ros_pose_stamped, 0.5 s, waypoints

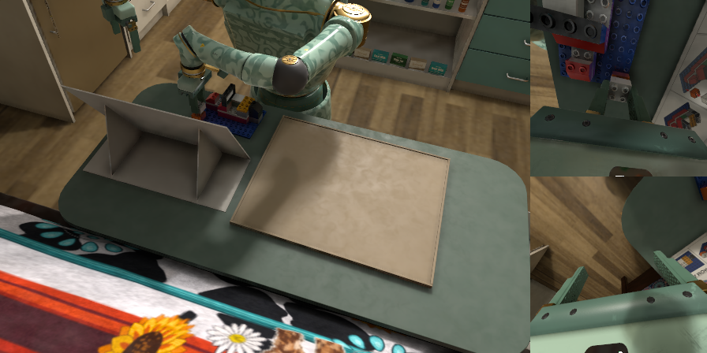R 455 -332 183, 0 0 -100, 35 94 0, 110. L 475 -75 57, 1 1 -100, 99 11 1, 30. Base. Camera 1272 590 957, -56 -31 -77, -50 87 2
right_pose: {position: {x: 0.4550, y: -0.3323, z: 0.1827}, orientation: {x: 0.175, y: 0.985, z: 0.000, w: 0.001}}
right_gripper: {position: 0.1100}
left_pose: {position: {x: 0.4752, y: -0.0751, z: 0.0566}, orientation: {x: -0.667, y: -0.745, z: -0.006, w: 0.000}}
left_gripper: {position: 0.0304}
base: {forward: 0.0000, left: 0.0000, turn_left: 0.000}

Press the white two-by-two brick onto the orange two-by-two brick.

right_pose: {position: {x: 0.4546, y: -0.3313, z: 0.1833}, orientation: {x: 0.175, y: 0.985, z: 0.002, w: 0.003}}
left_pose: {position: {x: 0.4764, y: -0.0764, z: 0.0461}, orientation: {x: -0.664, y: -0.748, z: -0.006, w: -0.001}}
left_gripper: {position: 0.0211}
base: {forward: 0.0001, left: -0.0003, turn_left: 0.000}
